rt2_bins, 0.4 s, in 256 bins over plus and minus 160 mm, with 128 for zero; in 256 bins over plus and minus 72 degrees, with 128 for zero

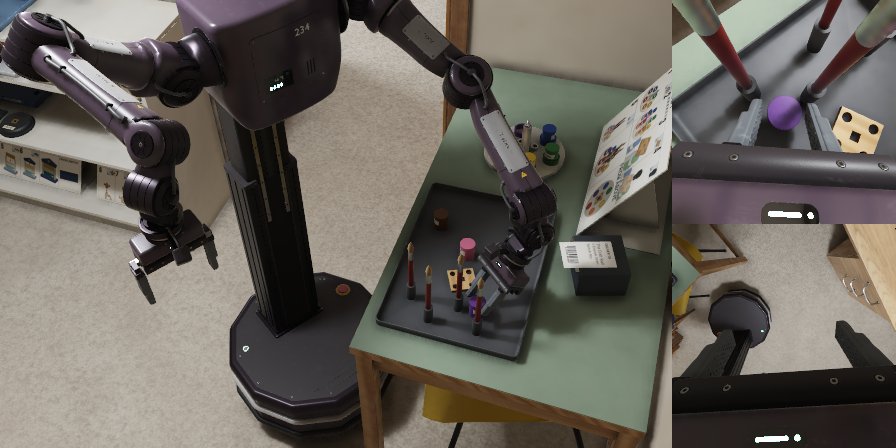R 425 -421 429, 0 0 -100, 0 -100 0, 110. L 570 148 50, -10 -58 -81, -98 17 0, 47. Base. Camera 1310 -626 1447, -59 35 -73, 57 82 -8

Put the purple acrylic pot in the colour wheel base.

0 128 128 128 128 128 128 0 128 128 128 128 128 128 156 128 128 128
